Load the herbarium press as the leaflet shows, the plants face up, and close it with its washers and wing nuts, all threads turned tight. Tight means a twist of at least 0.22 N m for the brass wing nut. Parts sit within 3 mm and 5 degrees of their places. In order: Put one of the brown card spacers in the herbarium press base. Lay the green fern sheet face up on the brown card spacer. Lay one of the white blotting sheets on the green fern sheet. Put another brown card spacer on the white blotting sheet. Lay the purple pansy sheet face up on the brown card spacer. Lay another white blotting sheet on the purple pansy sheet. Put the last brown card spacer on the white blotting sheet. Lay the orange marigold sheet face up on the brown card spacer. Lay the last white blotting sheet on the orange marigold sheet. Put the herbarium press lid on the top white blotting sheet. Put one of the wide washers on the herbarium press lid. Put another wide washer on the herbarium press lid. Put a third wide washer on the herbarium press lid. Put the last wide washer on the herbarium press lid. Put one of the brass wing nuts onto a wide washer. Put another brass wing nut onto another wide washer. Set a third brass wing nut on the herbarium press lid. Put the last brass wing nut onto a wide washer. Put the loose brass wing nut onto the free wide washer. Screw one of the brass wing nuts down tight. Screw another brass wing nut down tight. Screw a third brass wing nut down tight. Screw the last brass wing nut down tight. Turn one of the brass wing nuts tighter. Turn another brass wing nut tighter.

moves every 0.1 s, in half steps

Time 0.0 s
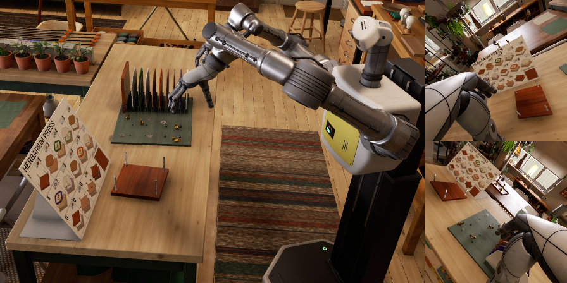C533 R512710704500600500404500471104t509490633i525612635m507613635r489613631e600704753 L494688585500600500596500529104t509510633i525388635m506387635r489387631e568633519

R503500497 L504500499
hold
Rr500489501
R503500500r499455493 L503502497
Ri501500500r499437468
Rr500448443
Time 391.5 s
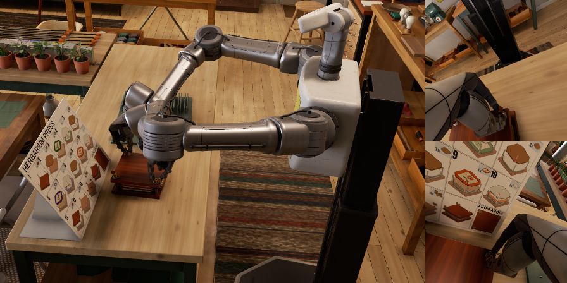C533 R435753613523597489412526539005t516535635i517565635m507547580r489543571e508671670 L467753575476597493408475471005t516465634i517436635m507452580r489456571e481664499

R503480494501390499500 L497480506499390501500e514470465
R504480493500382500500t500501499 L497480503500382500500t500500501i500499500e518458464
R503478494499386501500t500499500 L494480503500386500500t500501500
R503480494499390501500t500498500 L496480501500390500500t500501500
R507488496499392499500i500501500 L496488501501394501500i500499500
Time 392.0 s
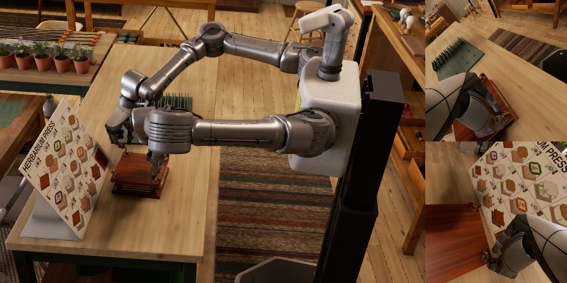C533 R435747613519597518428526436004t516536634i517565635m507547580r489543571e510669675 L466747575497596474488474404004t516464634i517435635m507452580r489456571e486653490

R509496495499396499500e489522474 L497496500501396501500e511502471
R507500496499396499500e485528464 L499502499501394501500e506538466
R509500497499392499500e481532449 L497502497501390501500e503530480
R511502497499388499500e480530436 L496502496500388503500e499540487
R511500500500384500500e479520423 L499500496500384503500
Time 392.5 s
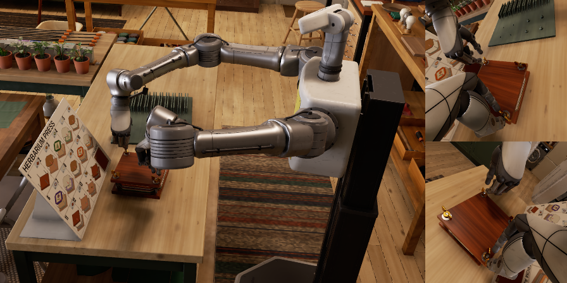C533 R435747613494597525518526405005t516536634i517565635m507547580r489543571e506676666 L466747575521596484576473441004t516464634i517435635m507452580r489456571e487659484

R513502502501382499500 L500502494499382501500
R511502503501382499500 L500502494499382501500
R510508504501382499500 L502508496499382501500e482516542
R510514507503382500500e487510416 L502514496499382501500e483514555
R510520507504382499500e493506429 L504520496496382501500e479520559
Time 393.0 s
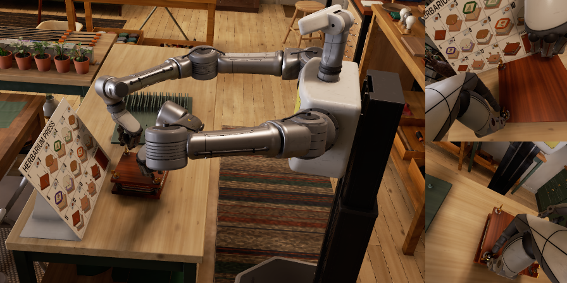C533 R436749613474596505593526475005t516535634i517565635m507547580r489543571e503680648 L466749574524596513586473543004t516464634i517435635m507452580r489456571e484666492

R507522507503382500500e496504446 L507524496496382501500e484526556
R506522506503404500500 L509524497497406500500e486524541
R507512504503452500500 L506514500497452500500
R507504502503488500500
L503502500499498501500
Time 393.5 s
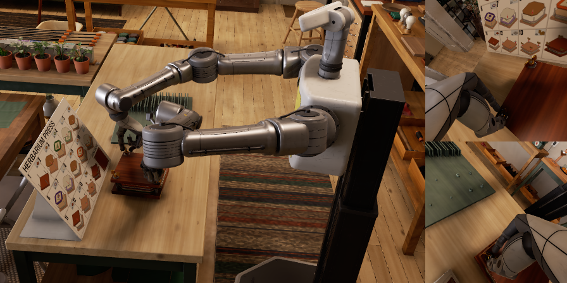C533 R436752613475597492592526528005t516536634i517566635m507547580r489543571e503680643 L466752574514596522551474582004t516464634i517435635m507452580r489456571e481670500

hold
R504500502500500500500
hold
hold
R504506499500550500500 L501506504500550500500
R504510496500600500500 L498510507500600500500e508492465
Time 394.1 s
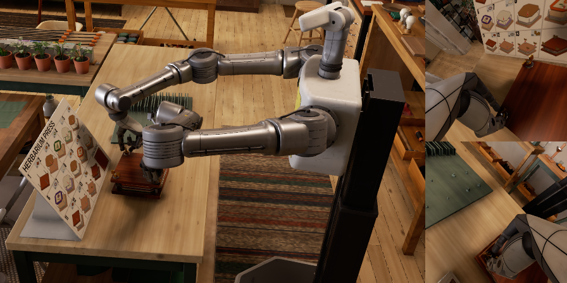C533 R436752613474597496596526514005t516536634i517566635m507547580r489543571e503681642 L466753574517597520563474574004t516464634i517435635m507452580r489456571e481670499

R503508494500616500500 L498508507500618500500e511484456
R502502496500618500500 L498502507501620501500e515484452
R501500499499618501500 L501500507501620501500
R500500497499618501500i500499500e509496577 L504500507501618501500e514482456
R499500499499618501500 L506500506503618500500e515474469
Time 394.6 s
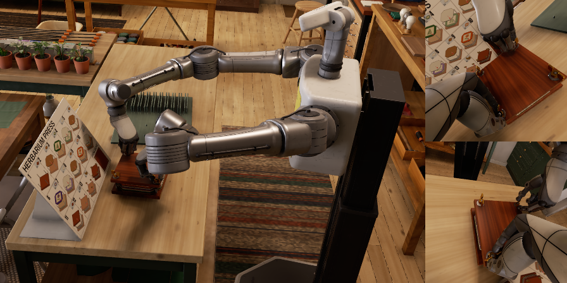C533 R436754612486596523554527420006t516535634i517566635m507547580r489543571e504682654 L466753575525597493594474476005t516465634i517434635m507452580r489456571e485666488

R497500500499618501500 L507500504503618500500e512468478
R497500503497614503500t500502500 L507500504503616500500e506460497
R497500503497612503500i499499500 L507502504501614499500i500501500
R498500504497606503500 L508500503501606499500i500502500e495438538
R498500504497598503500 L507500502503598500500e493444545
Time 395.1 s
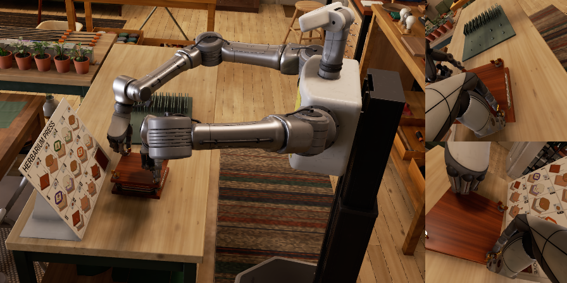C533 R435754613512596524456527414006t516535634i517566636m507547580r489543571e508676671 L466753575507596474524474406006t516465634i517433636m507452580r489456571e486654489

R498500504499594501500 L507500502501596501500t500499501e491482537
R500500506499596501500t501502500i500498500 L508500500500596500500e490538510
R500500506500600503500 L509500497500600500500i500502500
R500502506500606500500 L507502496499608499500i500502500
R501502507500614500500 L507502496499614499500t500499499
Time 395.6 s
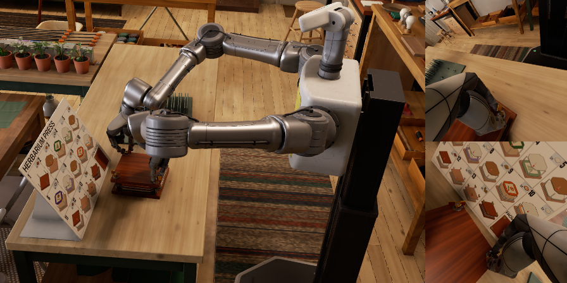C533 R435753613526596504405526485005t516535635i517565636m507547580r489543571e509670674 L467753575483597481438474426005t516464635i516433636m507452580r489456571e483659495

R504502507500618500500t501503499e488498467 L507502496499618499500i500503499e485524545
R506500506501602501500e487496466 L506500494499602501500i500503499
R504494502501520501500i500499499e497494491 L504494499497518500500
R502486496500430500500 L501486504497430500500i500502499
R502478493501390499500i500500499 L497480506499392501500t500498499e512472466
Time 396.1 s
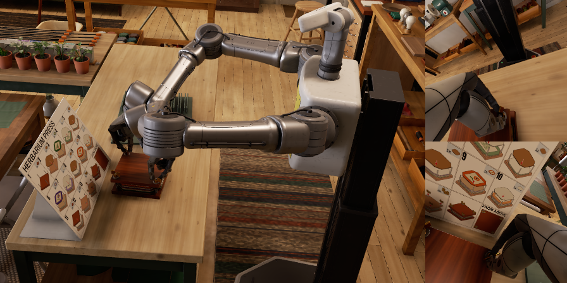C533 R435752613525597494406526522003t516537634i517564635m507547580r489543571e508669672 L467752575478597488415475454004t516464634i517436635m507452580r489456571e482661498

R504478493500384500500t500501500i500501500 L496480504500384500500i500499500e515460466
R504478493499386501500t500499500 L497480503500386500500t500501500
R506482494499390501500i500501501 L496482501501390501500i500498501
R504488496499394499500t500498500 L496488501501394501500
R507496496499398499500i500501500 L497496500501398501500e511508468
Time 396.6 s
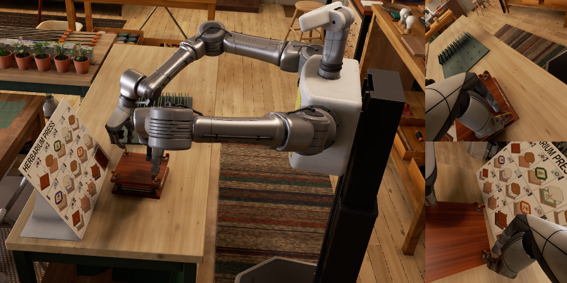C533 R435747613519597518428526436003t516537634i517565635m507547580r489543571e509669674 L466747575497596474488474404004t516464634i517435636m507452580r489456571e486651490

R507500496499398499500 L499502499501398501500e507560458
R509500497500390500500 L497502497501390501500
R511502497500384500500 L496502496501384501500
R511500500499382499500e478522419 L497500497500382503500
R511502503500382497500e478514408 L499500496500380503500
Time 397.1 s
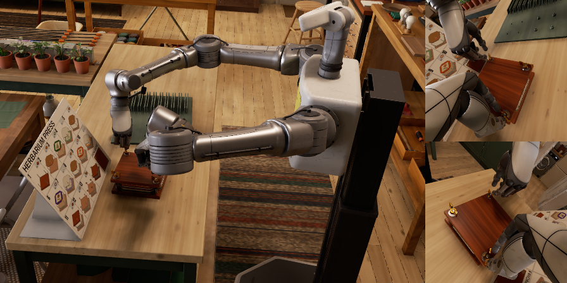C533 R435747613491597524529526408005t516536634i517565635m507547580r489543571e505677663 L466747574523596487582473449005t516464634i517435636m507452580r489456571e487663484

R511502503501382499500e481508405 L500502494500380503500
R511506503503382500500e484508408 L502506493499382501500
R508510506503382500500e491506415 L502512496497382500500
R508522509503382500500e492514428 L506522497497382500500
R505526509503384500500e497516450 L506528497496382501500
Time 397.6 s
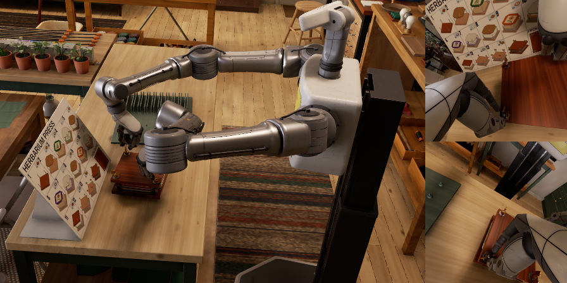C533 R436749613474596505593526475005t516536634i517565635m507547580r489543571e503679644 L466749574524596513586472542005t516464634i517435636m507452580r489456571e483669494

R506522506503406500500e498512472 L506524497497404503500
R506512503503450500500 L506512500497450503500
hold
hold
hold
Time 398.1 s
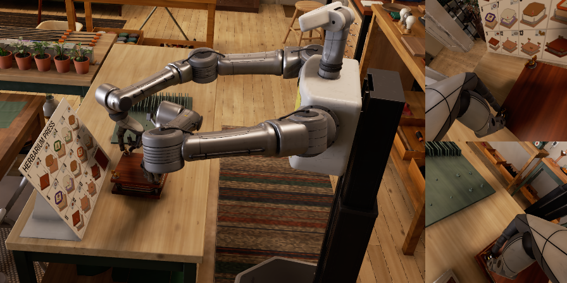C533 R436752613475597492592526528005t516536634i517565635m507547580r489543571e503681642 L466752574514597522551474582005t516464634i517435636m507452580r489456571e481673500

R504506499500550500500 L498506504500550500500
R504510496500598500500 L497510506500598500500
R504508496500600500500 L498508504500614500500e511488456
R503502497500578500500e501498510 L500504506500612500500e512482458
R504500502499544499500 L504500507501610501500
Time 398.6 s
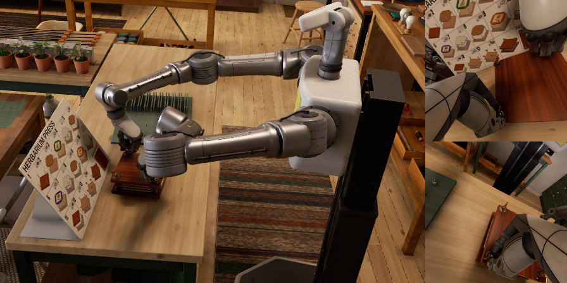C533 R436754613476597510590526464005t516535634i517566635m507547580r489543571e503682644 L466754574526597505594474522005t516465634i517434636m507452580r489456571e483671492

L503500506503610500500t500499500e517482459
R506500500499502501500 L504500504503610500500i500501499
Ri499499500 L506500506503610500500e512474475
L506500506501610501500e506462492
R504500502500506500500t500501500 L507500504503610500500
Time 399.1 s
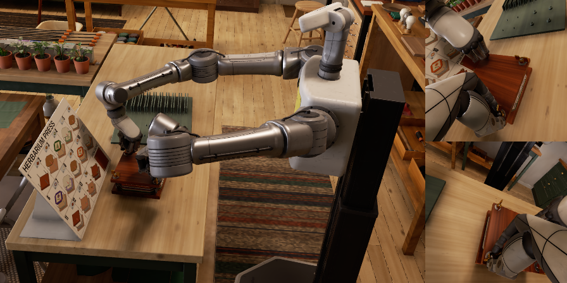C533 R436754613477597511587526458006t516535634i517566635m507547580r489543571e503682646 L466754575520596483574473438005t516464634i517433636m507452580r489456571e486665485

R503502500500542500500t500502500 L508500503503608500500
R501502499500576500500 L507500502503600500500i500503499
R501500501500560500500 L504500504501564499500
L504500504500524500500
R504500499499504501500 Li500503500
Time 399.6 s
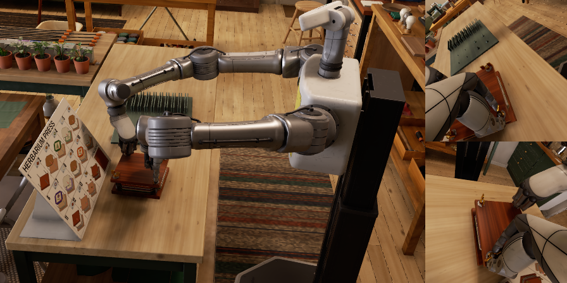C533 R436754613483597520564526428006t516535634i517566636m507547580r489543571e504682651 L466754575502597475507474404006t516465634i517434635m507452580r489456571e486656489

Rt501503500 Li500503500
Ri500499500
R504500502500498500500 L501500501500496500500i500504499
R506496503500480500500 L501496501500480500500t500498500
R506490503500460500500 L500490500500460500500
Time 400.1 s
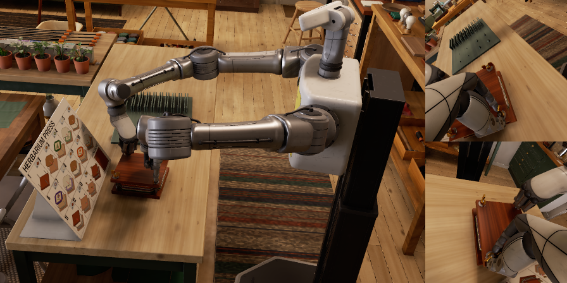C533 R436753613482597518568526432005t516535635i517566636m507547580r489543571e504682651 L466753575503597475513475404005t516465635i517435636m507452580r489456571e486657488

R506480503500454500500t501503499i500498500 L501480499500454500500i500503499
R507470504500460500500e494478473 L500472497500460500500e506488489
R508468509t500499500i500500499 L493472498500478500500i500501500e504478502
R511470517500506500500t500498500 L479472498t500501500i500498500
R516466532500530500500t500498500i500501500 L451466492499502501500
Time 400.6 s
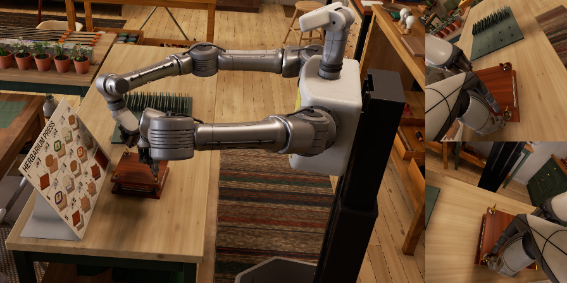C533 R437746614478597513583526450003t516537634i517564635m507547580r489543571e503678651 L464746574511597477539475411003t516463634i517437635m507452580r489456571e487654486

R526462544500546500500 L424460487499506501500
R536462549500560500500t500499500 L407460486500510500500
R541466546500568500500e534470606 L401464489500512500500
R552474534497576500500 L405474493500514500500
R563486514497582500500e549470597 L414486499499516501500
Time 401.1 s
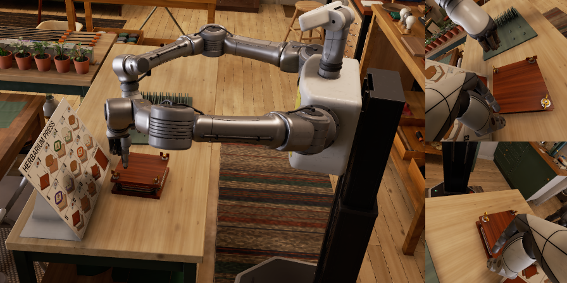C533 R446736626488596524542527413004t516536634i517565636m507547580r489543571e512670680 L438736571509597476530475408004t516464634i517435635m507452580r489456571e486650490

R572506486499578499500 L438506510499518501500
R577520459499572499500 L463520519499520501500
R575532440497558500500 L489534527500520503500
R568542430497544500500 L511542531500518503500e488526534
R550538439497528500500 L519538526499512501500e491518528
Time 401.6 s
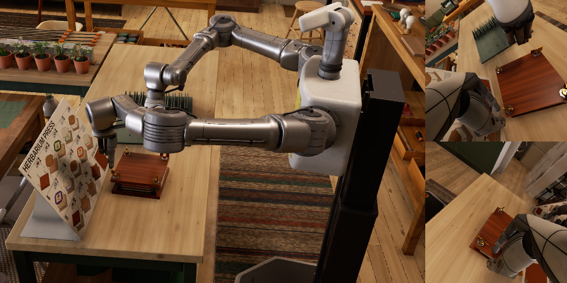C533 R466742615503596526485526405004t516536634i517565636m507547580r489543571e519667692 L430742576504597475513474404004t516464634i517435635m507452580r489456571e482659500

R532528456497516500500 L517526517501508501500e494514517
R519516476499508499500 L511514509501504501500
R509506492
hold
hold
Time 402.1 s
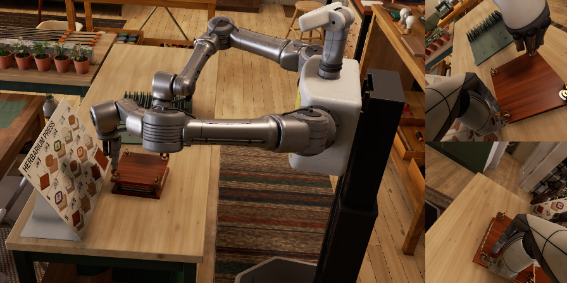C533 R470746609506597525478526406004t516536634i517565636m507547580r489543571e518668691 L431746579503597475510475404004t516464634i517435635m507452580r489456571e481660502

L503502500
hold
R501502499
L503502497
R501502499
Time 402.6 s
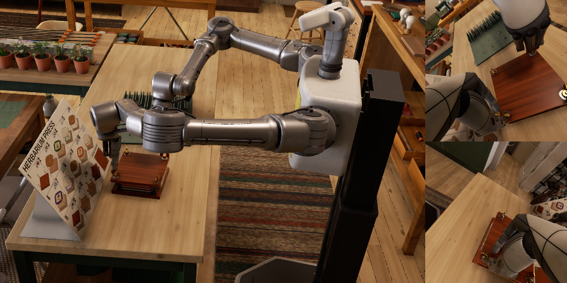C533 R470746608506597525478526406004t516536634i517565636m507547580r489543571e518669691 L431746579503597475510475404004t516464634i517435635m507452580r489456571e481661502

hold
hold
R503512500 L501504501
R503522500 L500508503
R503526500 L501510501
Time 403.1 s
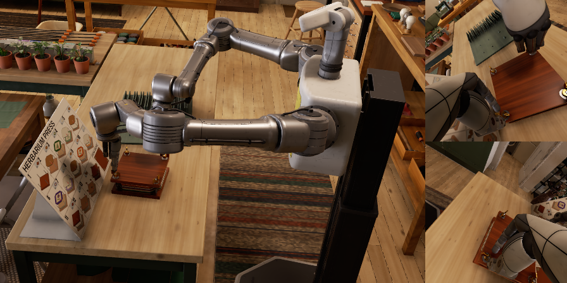C533 R470748608506597525478526406004t516536634i517565636m507547580r489543571e518670690 L431747579503597475510475404004t516464634i517435635m507452580r489456571e481661502

R501524501501508501500 L504510502500508500500
R499520501501542501500 L506514500500542500500
R497514503500578500500 L507518499500578500500
R498508504499596501500 L508520500500594500500e489546546
R498504504499598501500 L508520500500598500500e490536554
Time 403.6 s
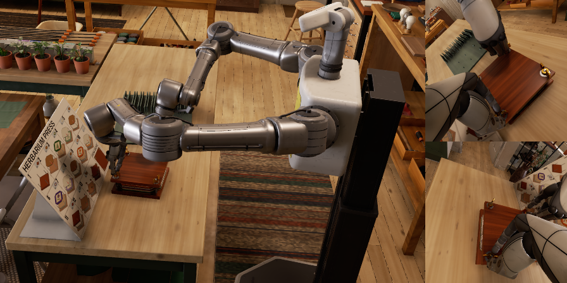C533 R470753609516596521443527422004t516536634i517565636m507547580r489543571e519675692 L431750579493597476472475407004t516464634i517435635m507452580r489456571e479670507

R500502506499598501500e503514503 L509512497499600501500e493532559
R498500504501598501500e495528489 L507508496499600501500e493524562
R501502504501598501500 L506506494497598500500i500499501e496518562
R501502504500598500500 L504500493497598500500e497516555
R503502503501600499500 L502498493499598501500e497508549
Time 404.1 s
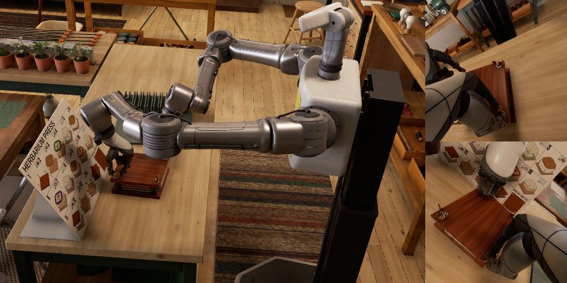C533 R469753609526597499403526499006t516535634i517565636m507547580r489543571e518682690 L432753579476597492409474468005t516464634i517434636m507452580r489456571e478675519

R506502503503600500500t500502500 L502500493499598501500
R506500503503598500500 L502500493497598500500
R504500502501582499500e481514463 L500500494497584500500i500502499e502496526
R503494497501508499500t501503500 L501494499499508501500
R499486493503426500500 L503486503499426501500
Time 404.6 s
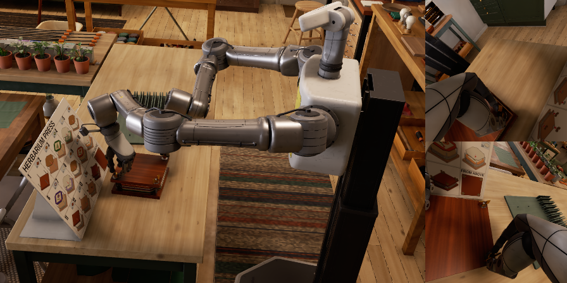C533 R470752610518596481432526569006t516534635i517565636m507547580r489543571e515686683 L432753578478597512413475543005t516465635i517434636m507452580r489456571e478675524

R499482493501388501500e516460537 L504480504499388501500e499488484
R500480494500382500500 L503478506499382499500e501480472
R503476494500382500500t500499500 L500476506500382500500e501480460
R504478493500380500500 L498480504500382500500i500499501e503478453
R504486493497380500500e505474514 L497486503500382500500e506474448
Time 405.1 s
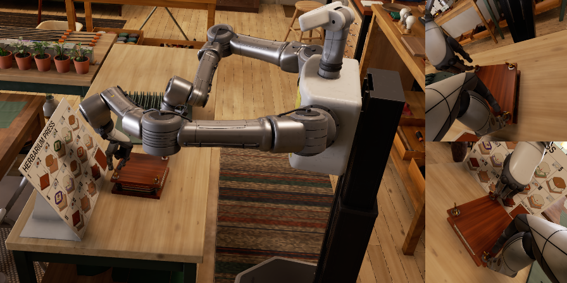C533 R470747609525597507406526477004t516537635i517565636m507547580r489543571e519675692 L432747579478597486419474448005t516465635i517435635m507452580r489456571e478670514

R506496494497382500500e501472504 L496494501501380501500e507470449
R507500496497382500500 L496500501501380501500
R507498496499382499500 L496500501501382501500
R507498496500388500500 L496500498501388501500e510450476
R509498497497394500500 L497500497503394503500
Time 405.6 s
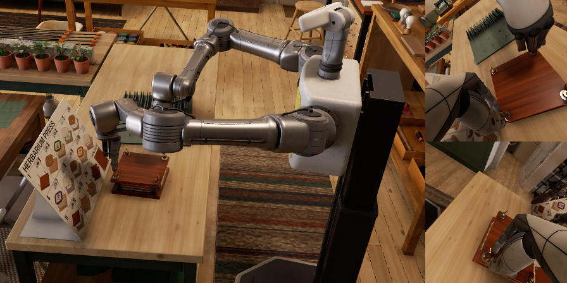C533 R470746609503596526488527404004t516536635i517565636m507547580r489543571e517670690 L431746579506596474521473406005t516465635i517434636m507452580r489456571e481660503

R508500500499396499500 L499500499503398503500
R508500500499396499500 L500500497501398501500e504466507
R507504502501394499500 L499504496500394500500
R508514503501388499500 L500514494499388501500
R508522503501382499500e474516447 L502522493500384503500e492510530
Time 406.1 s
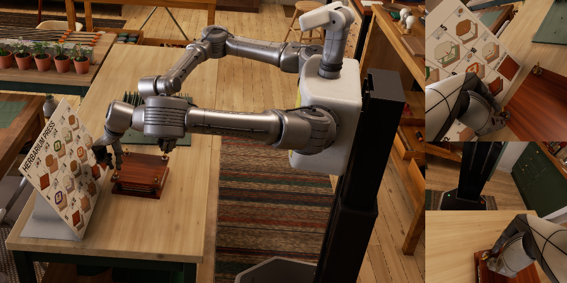C533 R470747609481596518567527431004t516536635i517565636m507547580r489543571e512675680 L431747579525596489586473457005t516465635i517434636m507452580r489456571e482653504

R507526504501380499500e477512447 L502528493500382503500e490514542
R504522504501404499500e483506459 L503524494499406501500
R504512502501452499500e489502474 L503512497497452500500
R506502500501486499500e497504491
hold
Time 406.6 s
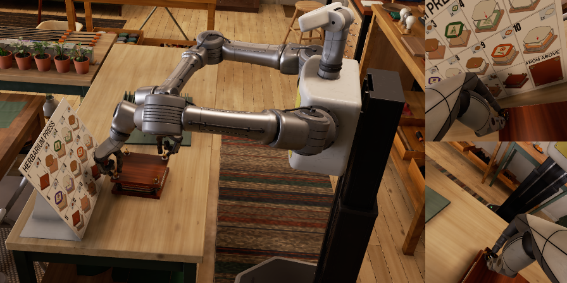C533 R471751609474597500597526498004t516536635i517565636m507547580r489543571e509676673 L431751578525596509592474530005t516465635i517434636m507452580r489456571e480655510

R503502500 L504502502499500501500
L503502500
hold
hold
hold
L503498503
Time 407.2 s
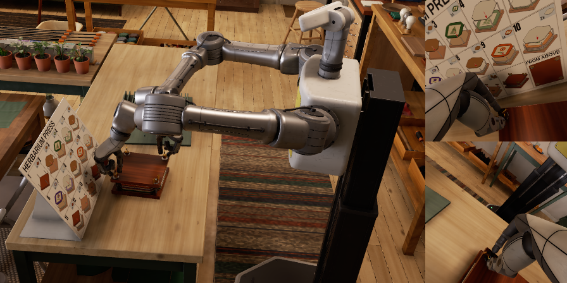C533 R471752609475597501597525498004t516536635i517565636m507547580r489543571e509677673 L431752578525597508592474530005t516465635i517434636m507452580r489456571e480655511

hold
hold
hold
R500506497499550501500 L503506503500550500500
R500510494499600501500e513506531 L503510506500600500500
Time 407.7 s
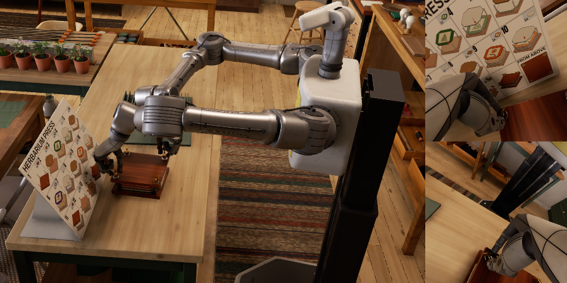C533 R471752609475597507593526474004t516536635i517565636m507547580r489543571e509678674 L431752578526597501596474506005t516465635i517434636m507452580r489456571e480655509

R500508494500616500500e516500537 L503506506501616499500e505502470
R499502496500618500500e519498540 L504502504503618500500
R497500497499612501500 L506500506501612501500i500501499
R496502498497604500500e520494539 L506502503501602501500
R496502498497600500500 L506502503503598500500
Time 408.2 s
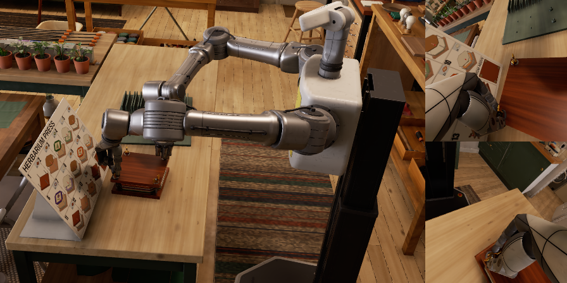C533 R470753609494596526525526407005t516535635i517566636m507547580r489543571e514676685 L431753579514597478554474420005t516465635i517434635m507452580r489456571e481656505

R497500500499598501500 L507502502501600499500e495570489
R496502501499600501500t500501499 L507500502500602500500e493592493
R496502501499608501500 L509502497501608499500
R497502503499616501500i499499499 L509502497501616499500t500498499
R497502506499618501500 L509502497500620500500e490538559
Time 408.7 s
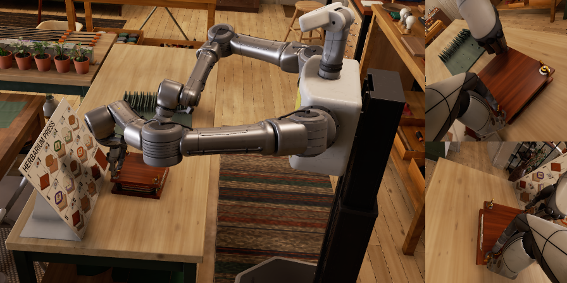C533 R470753609519596519434526430005t516535634i517565635m507547580r489543571e519677692 L431753579489597477460474412005t516464634i517434635m507452580r489456571e480672505

R497502506500618503500 L509502497499618499500i500502500e491526569
R500502506501618501500t500501500i499501500 L509500495499618499500e491516575
R501500507500618500500t500505499i500497499 L507500493499620499500e494512572
R503500506501618501500t501509498i501493498m500500497r500500497 L506502492499620499500t500499500e498510562
R504502504503618500500t501513496i502489497 L504502493497618500500i500503499e499498557
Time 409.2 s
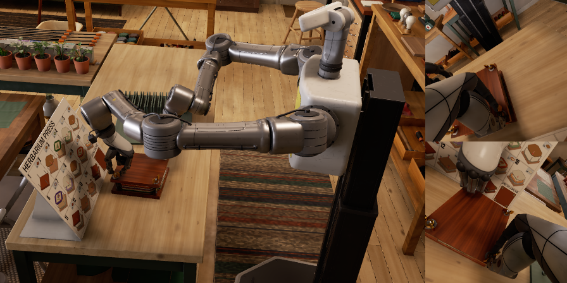C533 R470753610524597491408526529003t516536634i517563634m507547579r489544569e518685689 L432753578474597501403474497005t516465634i517434636m507452580r489456571e478677520

R506502503501618499500t501512496i501491497m500500496r500500497 L502502493499618501500e500490541
R504500502503588500500t501510497i501494498m500500497r500500497 L502498493497590500500
R500492497503500500500t501508498i501496499m500500497r500500497 L504492499497500500500
R499486493501420499500t500507498i500497499m500500497r500500497 L504486504497420500500
R499480493501386499500t500506499m500500497r500501497 L504480507500388500500i499500500
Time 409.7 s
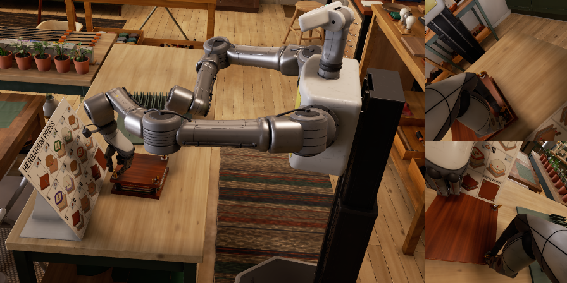C533 R470751609524597490411526537000t517541633i518559633m507548574r490544565e516687686 L432750579474597501404474505004t516464634i517436635m507452580r489456571e478675523

R502476493500380500500t500502500i500500501m500500497r500501497 L504480507500382500500i500499500
R503478492500378500500t499494501i499507502m500499500r500500501e517456536 L501478504500380500500e503482456
R504482493500380500500t499493501m500499508r500498507e511456523 L498480504501382499500t500501500e501474449
R506488494497380500500t499495501e508460517 L497488503503382500500e506474445
R506496494497380500500r500500506 L496498501501382501500e510474446
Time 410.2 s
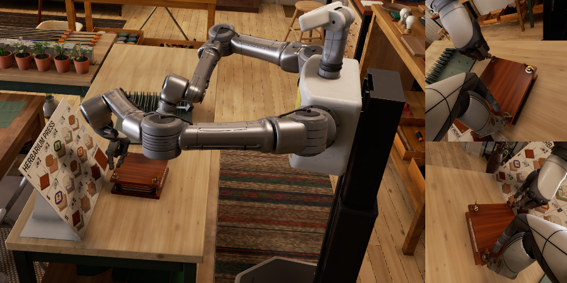C533 R470746609519597518428526436004t516536634i517565635m507547580r490542570e520676693 L431746579488596476453473416005t516465634i517435635m507452580r489456571e479670510

R506498494497380500500 L496500501501382501500
R507498496499382499500r500501501 L496500498503382500500
R509498497499386499500 L496500498501386501500
R509500497499390499500 L499502496501392501500e507456485
R508500500499392499500 L499500496501394501500
